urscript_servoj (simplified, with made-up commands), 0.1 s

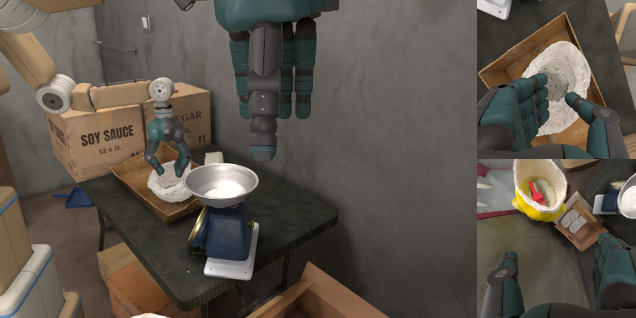R joints 73 28 40 17 -112 -80, 713 -359 1261, 5 -8 -100, 23 97 -7, 156, tips 0 -96 181, 43 93 184, 14 93 184, -14 93 184, -43 93 184. L joints 14 16 85 21 -96 14, 485 300 879, 3 -9 -100, -98 -18 -1, 33, tips 0 31 180, 43 -28 184, 14 -28 184, -14 -28 184, -43 -28 184. Torso joints 709. Camera 642 -774 1392, 7 91 -41, 100 -7 1
right: servoj([1.2791, 0.4852, 0.7015, 0.3032, -1.9524, -1.3882])
right: rq_move(0)
right: set_thumb([0.000, -0.096, 0.181])
right: set_index([0.043, 0.093, 0.184])
right: set_middle([0.014, 0.093, 0.184])
right: set_ring([-0.014, 0.093, 0.184])
right: set_little([-0.043, 0.093, 0.184])
left: servoj([0.2481, 0.2715, 1.4753, 0.3655, -1.6751, 0.2397])
left: rq_move(202)
left: set_thumb([0.000, 0.031, 0.180])
left: set_index([0.043, -0.028, 0.184])
left: set_middle([0.014, -0.028, 0.184])
left: set_ring([-0.014, -0.028, 0.184])
left: set_little([-0.043, -0.028, 0.184])
set_torso([0.709])

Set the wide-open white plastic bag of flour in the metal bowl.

right: servoj([1.2802, 0.4852, 0.6986, 0.3029, -1.9512, -1.3886])
left: servoj([0.2638, 0.2487, 1.4174, 0.3138, -1.6506, 0.1480])
